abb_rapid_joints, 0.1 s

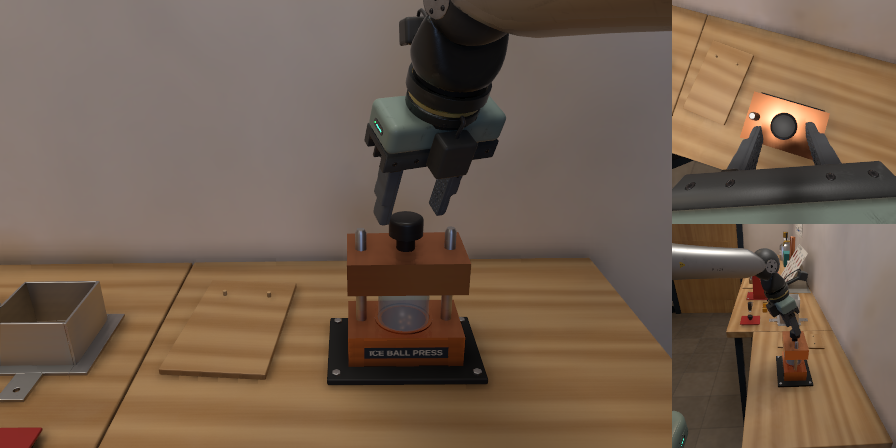R joints -33 7 -5 89 -2 59 7, 519 249 185, 38 15 -91, 37 -93 0, 52. Torso joints 271. Base. Camera -30 305 409, 91 3 -40, 3 -100 -2
MoveAbsJ [-32.8,7.5,-4.7,89.2,-2.4,59.4,7.4], vmax, fine, tool0;
g_MoveTo 52.1;
Set_torso [271.3];
Set_base [0.0,0.0,0.0];

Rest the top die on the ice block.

MoveAbsJ [-32.8,5.3,-4.3,84.5,-2.7,66.3,7.5], vmax, fine, tool0;
g_MoveTo 64.5;
